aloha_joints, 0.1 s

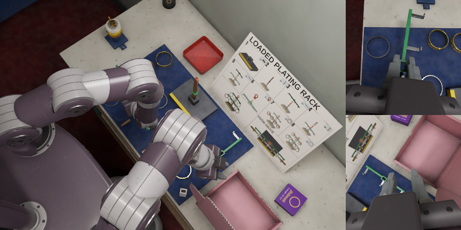R joints -16 39 31 106 68 -30 -4, 442 -185 194, 36 -38 -85, -74 -67 -2, 31. L joints -19 70 23 92 90 -43 9, 390 236 87, 15 68 -72, 98 -22 0, 17. Torso joints 888. Base. Camera 165 -273 1387, 21 26 -94, 78 -62 1
[-0.336, 1.222, 0.409, 1.614, 1.579, -0.758, 0.154, 0.18, -0.285, 0.684, 0.549, 1.846, 1.193, -0.521, -0.078, 0.33, 0.888, 0.000, 0.000, 0.000]

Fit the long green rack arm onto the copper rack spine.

[-0.357, 1.127, 0.482, 1.699, 1.383, -0.782, 0.239, 0.00, -0.285, 0.685, 0.549, 1.846, 1.192, -0.521, -0.078, 0.33, 0.888, 0.000, 0.000, 0.000]
